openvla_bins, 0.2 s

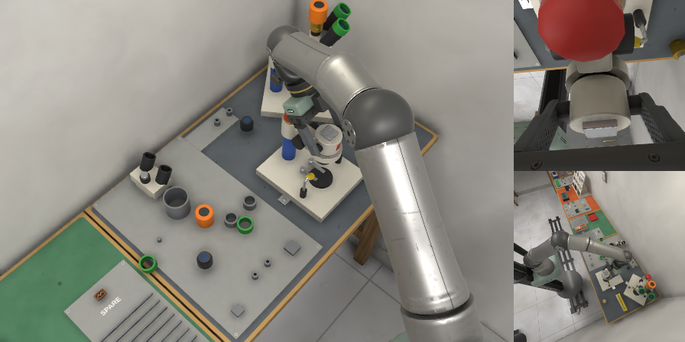R 151 -71 1195, 42 78 46, 68 -60 42, 80. Base. Camera 1118, 1 -56 -83

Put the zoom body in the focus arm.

128 130 131 128 128 128 161 128 128 128
